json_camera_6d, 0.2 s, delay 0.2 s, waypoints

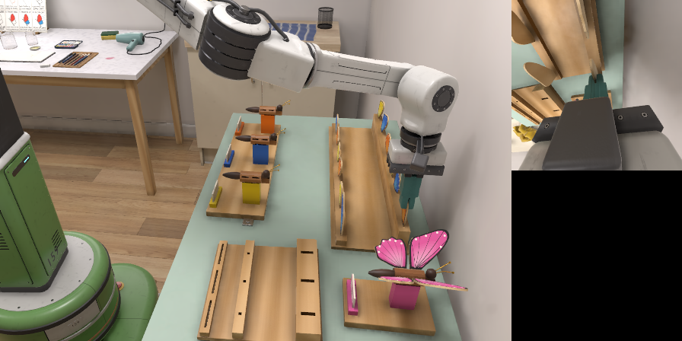R 300 59 841, 1 87 50, 99 6 -12, 2. Base. Camera 638, -2 -83 -56
{"arm": {"position": [0.300, 0.059, 0.841], "rotation": [0.132, -0.495, 0.859, 0.991, 0.058, -0.118], "gripper": 0.002}, "base": [0.000, 0.000, 0.000]}

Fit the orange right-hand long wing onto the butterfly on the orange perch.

{"arm": {"position": [0.299, 0.054, 0.832], "rotation": [0.132, -0.525, 0.841, 0.991, 0.055, -0.121], "gripper": 0.000}, "base": [0.000, 0.000, 0.000]}
